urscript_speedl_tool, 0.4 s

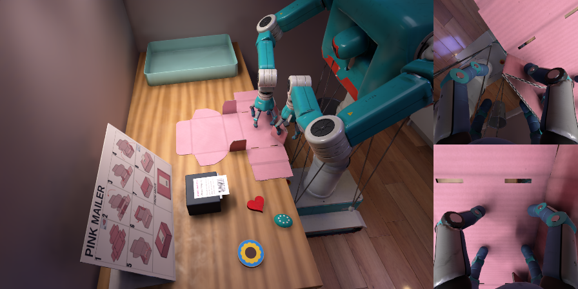R 163 780 836, 0 100 0, 78 0 -62, 78, tips 0 -47 123, 49 0 123, 0 45 123, -51 0 123. L 253 738 719, 0 100 -1, -96 0 -28, 71, tips 0 43 123, 41 0 123, 0 -41 123, -41 0 123. Base. Camera 795, -4 75 66, 100 6 0

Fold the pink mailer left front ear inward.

speedl(in_tool([0.000, 0.000, 0.000, 0.00, 0.00, 0.00]), a=5) # right
rq_move(76) # right
set_thumb([0.000, 0.000, 0.000]) # right
set_index([-0.002, 0.000, 0.002]) # right
set_middle([0.000, 0.003, 0.000]) # right
set_ring([0.009, 0.000, 0.002]) # right
speedl(in_tool([-0.023, -0.007, -0.025, 0.00, 0.00, 0.00]), a=5) # left
rq_move(114) # left
set_thumb([0.000, -0.002, -0.002]) # left
set_index([0.000, 0.000, 0.000]) # left
set_middle([0.000, 0.000, 0.000]) # left
set_ring([-0.003, 0.000, 0.000]) # left
set_base([0.000, 0.000, 0.000])
